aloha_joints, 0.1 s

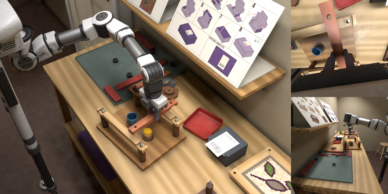R joints 14 103 94 84 76 88 -105, 561 -478 973, -1 1 -100, 14 -99 -1, 27. Torso joints 641. Base. Camera 49 -1279 2018, 37 61 -70, 83 -55 -4
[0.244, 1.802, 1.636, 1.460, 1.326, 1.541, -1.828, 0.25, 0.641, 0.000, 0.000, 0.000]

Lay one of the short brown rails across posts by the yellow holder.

[0.355, 1.790, 1.654, 1.325, 1.338, 1.544, -1.809, 0.00, 0.641, 0.000, 0.000, 0.000]
